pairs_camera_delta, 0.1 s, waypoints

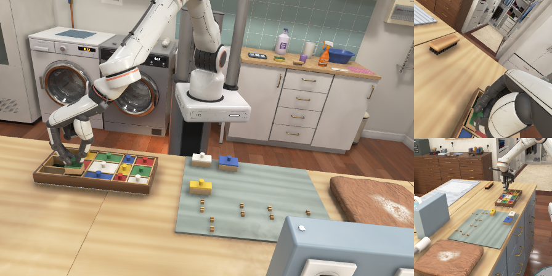R -378 56 819, -11 88 46, -99 -10 -5, 4, tips 21 51 176, 34 77 178, 9 76 177, -14 60 80, -31 59 72. Base. Camera 579, 12 -87 -48

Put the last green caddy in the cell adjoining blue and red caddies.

position x=+0 y=+0 z=+0 rotation rx=-0.3 ry=+1.1 rz=+1.1 grip=-4 thumb thumb_x=+2 thumb_y=+16 thumb_z=-5 index index_x=-2 index_y=-10 index_z=-3 middle middle_x=-1 middle_y=-5 middle_z=-3 ring ring_x=+0 ring_y=+0 ring_z=+0 little little_x=+1 little_y=+0 little_z=+0 | base forward=+0 left=+0 turn_left=+0.0
